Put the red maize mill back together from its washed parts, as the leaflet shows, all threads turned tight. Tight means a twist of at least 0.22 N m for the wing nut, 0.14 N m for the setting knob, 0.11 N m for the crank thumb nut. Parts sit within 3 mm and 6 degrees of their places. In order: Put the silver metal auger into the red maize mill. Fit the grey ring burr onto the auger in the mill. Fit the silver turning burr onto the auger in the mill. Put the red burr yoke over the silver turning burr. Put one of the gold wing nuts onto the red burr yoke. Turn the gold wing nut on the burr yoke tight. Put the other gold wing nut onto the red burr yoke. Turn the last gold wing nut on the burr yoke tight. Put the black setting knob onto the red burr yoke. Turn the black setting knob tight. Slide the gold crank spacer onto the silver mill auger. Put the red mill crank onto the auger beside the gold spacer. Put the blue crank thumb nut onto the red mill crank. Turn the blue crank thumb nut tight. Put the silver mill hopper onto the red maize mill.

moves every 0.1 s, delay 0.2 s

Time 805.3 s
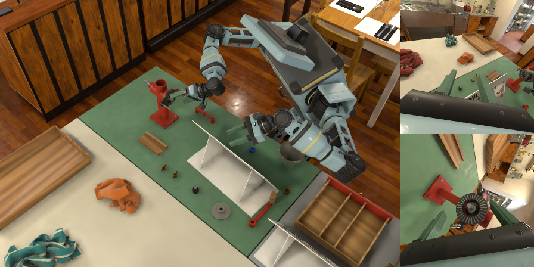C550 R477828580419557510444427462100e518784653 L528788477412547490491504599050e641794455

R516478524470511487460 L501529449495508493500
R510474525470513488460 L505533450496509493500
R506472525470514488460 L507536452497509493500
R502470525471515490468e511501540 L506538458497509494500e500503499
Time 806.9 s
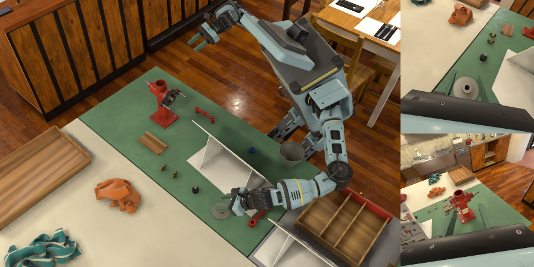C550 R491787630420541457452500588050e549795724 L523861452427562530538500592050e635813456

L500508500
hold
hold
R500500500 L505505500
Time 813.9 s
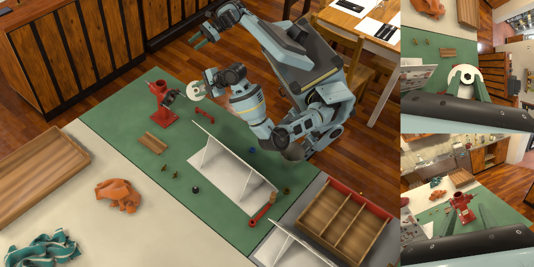C550 R491787630420541456452500588050e549795724 L495776537432569526457434562029e573795490

L489537528522478488500
L488537526522477488500
L488538523522477488500
L488539522522477488500
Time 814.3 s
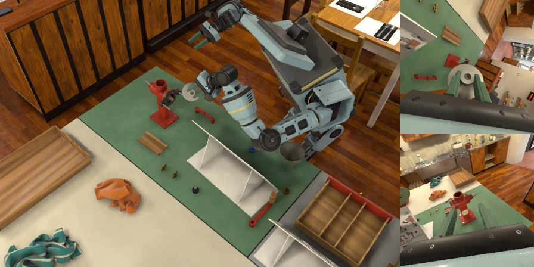C550 R491787630420541456452500588050e549795724 L490793549435572526431431519029e568805498

L488540521522476488500
L487539521521476488500
L486539522521477488500
L486539522521477488500
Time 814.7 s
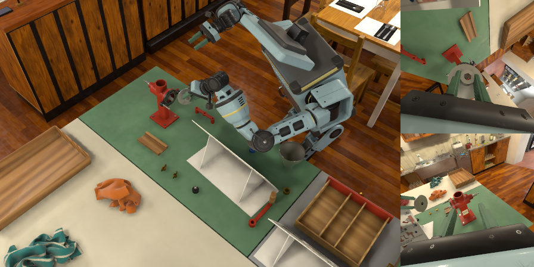C550 R491787630420541456452500588050e549795724 L485811559439574527421446470029e566817507

L486538522519478489500
L485533523517480490500
L483523522512487493500
L484511519506493497500
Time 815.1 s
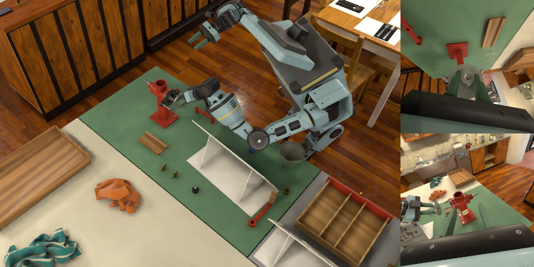C550 R491787630420541456452500588050e549795724 L478828569442576529431473433029e565826518

L490503511502497499500
L497499503
hold
hold
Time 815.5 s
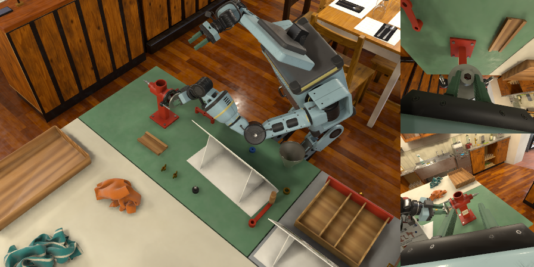C550 R491787630420541456452500588050e549795724 L473832574443577529435479427029e563826524

hold
hold
L499499500
L497499501498499501500
L496500502497499501500
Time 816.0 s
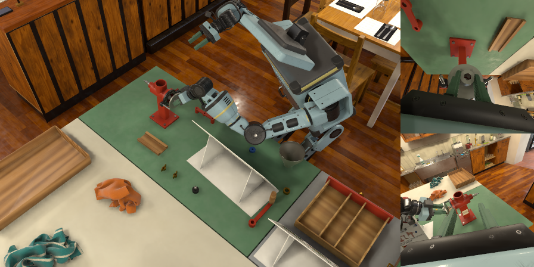C550 R491787630420541456452500588050e549795724 L473831574443577529434479427029e563825524

L495500503
L496499504500500500500
L496498504
L496499504
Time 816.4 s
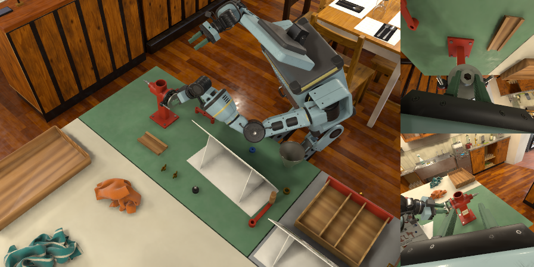C550 R491787630420541456452500588050e549795724 L471832575443577527435477427029e562824526

L496499504
L496499504
L496499504
L496499504
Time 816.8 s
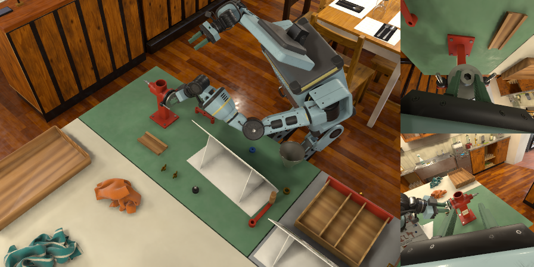C550 R491787630420541456452500588050e549795724 L469832577443577527435477427029e561822528

L496499503
L497499503
L497499504
L496499504
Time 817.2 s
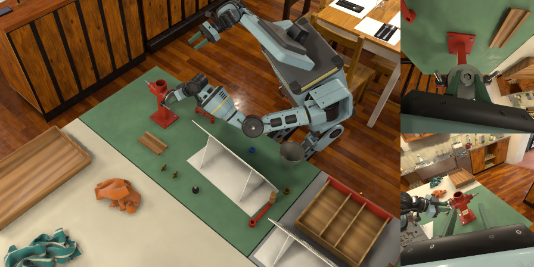C550 R491787630420541456452500588050e549795724 L467832578443577527435477427029e561821530

L500499500500500500500
hold
hold
L500499501501500501500
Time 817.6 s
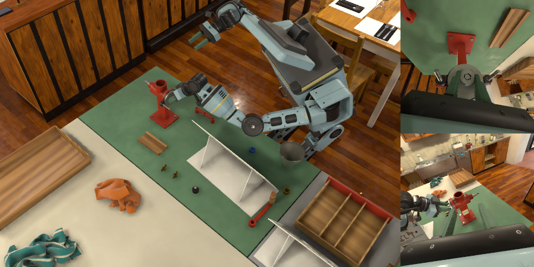C550 R491787630420541456452500588050e549795724 L467832578443578526435477428029e560820531

hold
hold
L500499501500500501520
L500500501
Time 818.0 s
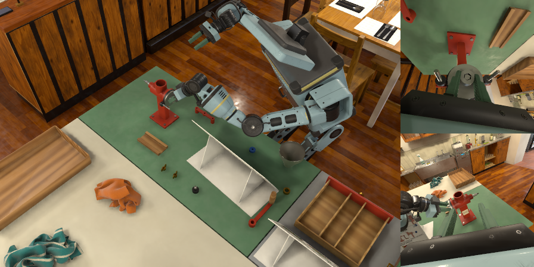C550 R491787630420541456452500588050e549795724 L467832578443578526435477427029e560820531

L499501501501500500500
L499502500
hold
L506498495497502501500
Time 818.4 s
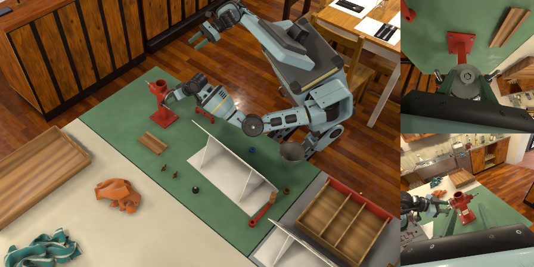C550 R491787630420541456452500588050e549795724 L467831578443577527435477427049e560820530

L515494487492505502500
L520489478485510503500
L521482474478516505500
L521477472474520506500
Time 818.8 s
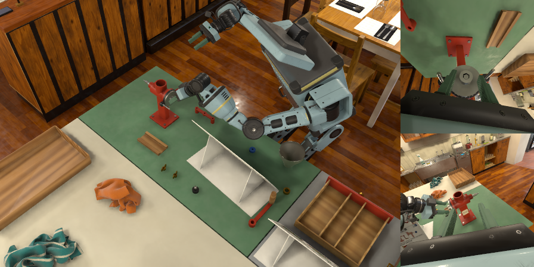C550 R491787630420541456452500588050e549795724 L473829573442579522430467437049e561821524

L521475471473521506500
L521473471473521505500
L520472470473520505500
L520472469473520506500
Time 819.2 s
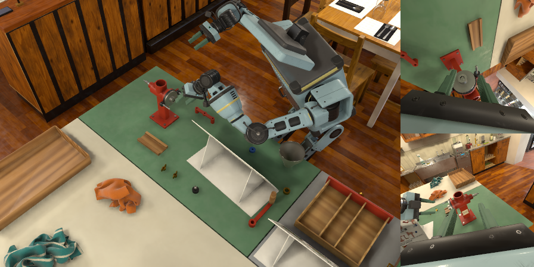C550 R491787630420541456452500588050e549795724 L482818561440580508421443479049e563814512

L521472469474521505500
L522473468475520505500
L523475466475520506500
L524478464475519506500
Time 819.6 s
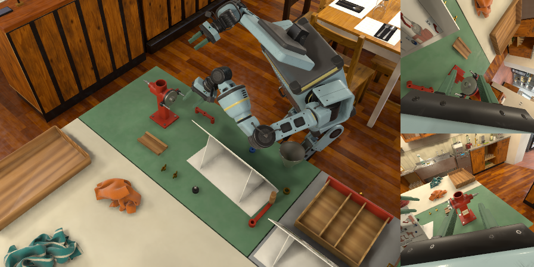C550 R491787630420541456452500588050e549795724 L491805547434575497427437528049e568805498

L525480463476518506500
L527482463476518506500
L530485462476517506500
L532488461477515507500
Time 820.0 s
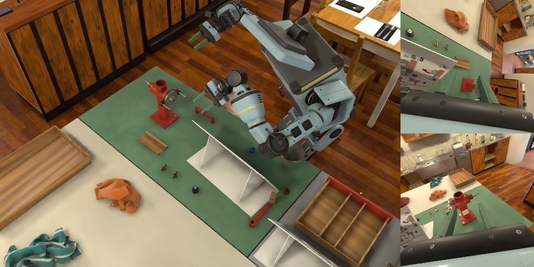C550 R491787630420541456452500588050e549795724 L503796531426566491447450568049e580800482

L534489461478514507500
L536491462478513507500e554498465
L537492462479512507500
L536494463482510506500
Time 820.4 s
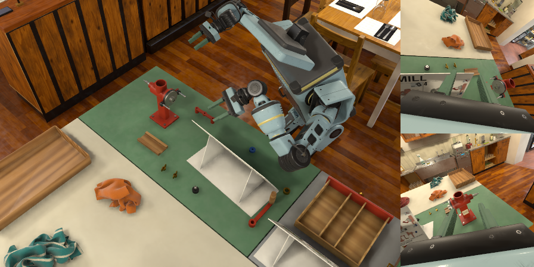C550 R491787630420541456452500588050e549795724 L518791514417554487469473591049e601799466

L535494465484508506500
L530495471487506505500
L524496477491504504500
L515497485495502502500
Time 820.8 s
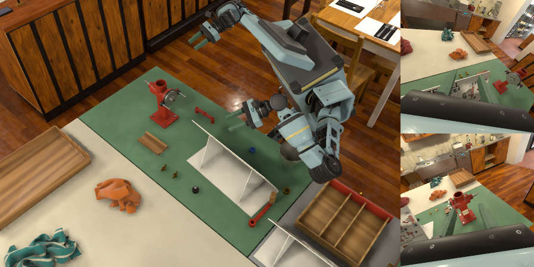C550 R491787630420541456452500588050e549795724 L533788499411543486483495598049e628800456

hold
L500500499
L499501500500500500500
hold
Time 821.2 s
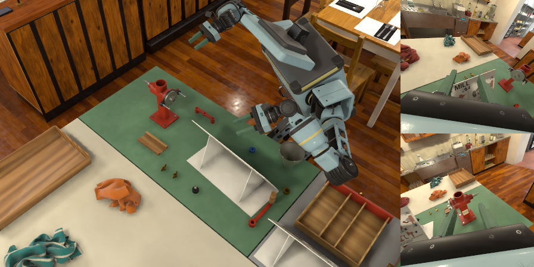C550 R491787630420541456452500588050e549795724 L537788495410540486485499599049e636800455

hold
hold
B500499500
B503494500
B508487500
